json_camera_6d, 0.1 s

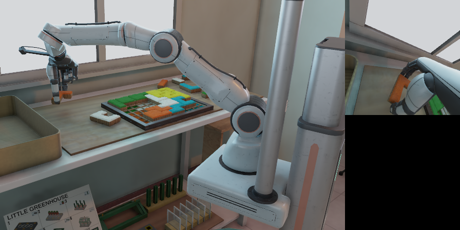R -465 -87 1451, -3 93 37, -13 -37 92, 98, tips 22 5 177, 33 125 178, 9 124 178, -14 58 83, -30 58 76. Base. Camera 570, 4 -93 -37
{"arm": {"position": [-0.465, -0.087, 1.451], "rotation": [-0.991, 0.019, -0.134, -0.132, -0.373, 0.919], "gripper": 0.098, "thumb": [0.022, 0.005, 0.177], "index": [0.033, 0.125, 0.178], "middle": [0.009, 0.124, 0.178], "ring": [-0.014, 0.058, 0.083], "little": [-0.030, 0.058, 0.076]}, "base": [0.000, 0.000, 0.000]}

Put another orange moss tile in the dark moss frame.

{"arm": {"position": [-0.464, -0.088, 1.451], "rotation": [-0.991, 0.019, -0.135, -0.132, -0.373, 0.918], "gripper": 0.083, "thumb": [0.023, 0.026, 0.177], "index": [0.033, 0.113, 0.178], "middle": [0.009, 0.113, 0.177], "ring": [-0.015, 0.059, 0.080], "little": [-0.030, 0.059, 0.073]}, "base": [0.000, 0.000, 0.000]}
